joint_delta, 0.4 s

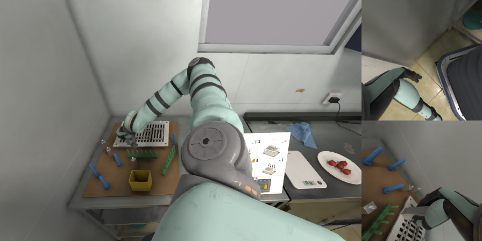R joints 68 87 -98 114 39 -48 76, 452 -402 971, 9 -34 -94, 97 23 1, 16, tips 13 25 104, 18 54 105, 3 54 105. L joints -10 12 -7 45 43 -44 20, 87 275 537, -56 -40 -73, -67 -29 68, 81, tips 13 10 103, 18 -89 104, 3 -90 105. Torso joints 359. Base. Head -66 40. Camera 41 -79 1498, 29 -69 -66, -91 -41 3

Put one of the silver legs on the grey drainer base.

R454614475564466444653485t501509498i500495498m500496499 L503500500493501504497500t500500500 T501 B500500500 E500500
